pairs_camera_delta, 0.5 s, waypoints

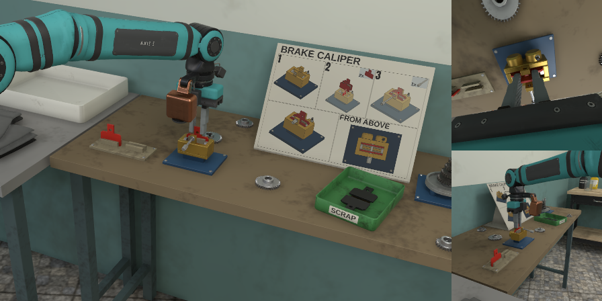R -72 -58 1416, -6 90 43, 93 21 -30, 19. Camera 699, 5 -89 -46

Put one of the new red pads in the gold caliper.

position x=+0 y=+3 z=+2 rotation rx=-0.1 ry=+0.4 rz=+0.2 grip=+13
